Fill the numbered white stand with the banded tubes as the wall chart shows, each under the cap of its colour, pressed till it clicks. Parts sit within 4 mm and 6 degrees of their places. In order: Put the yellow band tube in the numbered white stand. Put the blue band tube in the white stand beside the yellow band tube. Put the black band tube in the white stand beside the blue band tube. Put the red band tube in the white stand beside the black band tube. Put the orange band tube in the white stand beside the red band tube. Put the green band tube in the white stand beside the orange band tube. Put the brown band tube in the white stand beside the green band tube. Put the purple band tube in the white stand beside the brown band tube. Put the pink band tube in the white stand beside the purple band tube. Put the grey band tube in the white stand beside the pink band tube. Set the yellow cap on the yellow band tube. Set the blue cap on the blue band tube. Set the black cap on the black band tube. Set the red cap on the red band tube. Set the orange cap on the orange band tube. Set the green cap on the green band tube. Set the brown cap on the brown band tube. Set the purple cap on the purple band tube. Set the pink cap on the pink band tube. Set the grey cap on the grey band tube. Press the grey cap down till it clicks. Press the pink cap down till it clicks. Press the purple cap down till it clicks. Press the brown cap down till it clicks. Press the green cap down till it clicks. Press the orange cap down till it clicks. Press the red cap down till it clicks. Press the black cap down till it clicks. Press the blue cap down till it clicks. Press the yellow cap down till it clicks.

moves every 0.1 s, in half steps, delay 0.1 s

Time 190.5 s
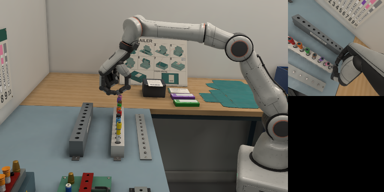C519 R477599538526597502404526492002t525550654i526582656m509564589r486560580l469559573e593539523

R506500501
R507498500
R508498501
R508498501500500507500
R511500502500500520500
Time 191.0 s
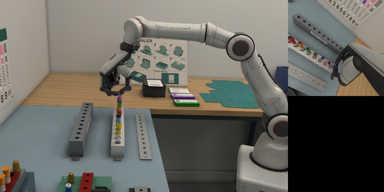C519 R478599538526597502404526492002t525550654i526582656m509564589r486560580l469559573e594538523

R513500501498500528500
R511500502498500528500
R507502503497500527500
R506504501498500528500
R507502500499500523500
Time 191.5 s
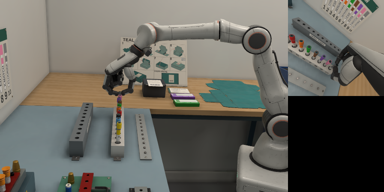C519 R479600538505600501400505492002t525550654i526582656m509564589r486560580l469559573e609530521

R506500501498500511500
hold
hold
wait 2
Rt500503499i500497499
R503500500t500500501i500499500
